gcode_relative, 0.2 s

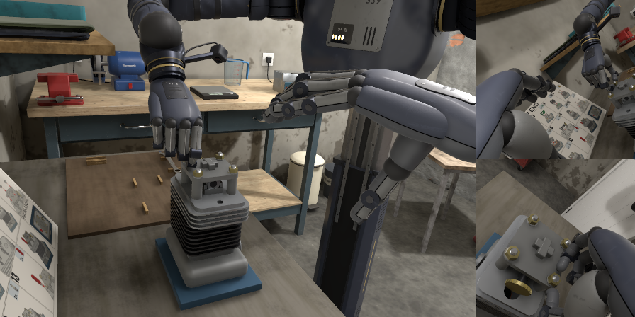R 522 -79 1054, 0 0 -100, 43 90 0, 12, tips 18 28 106, 17 66 108, 6 43 74, -10 41 66, -21 39 59. L 594 196 1166, 3 -65 -76, -4 76 -65, 96, tips 15 12 123, 21 -106 124, 4 -107 125, -13 -107 121, -28 -103 103. Base. Camera 895 335 1286, -72 -58 -36, -65 76 7

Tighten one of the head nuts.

T1 G91 G1 X-0.1 Y0.5 Z0.3 A-0.1 B0.0 C0.5 S12.1
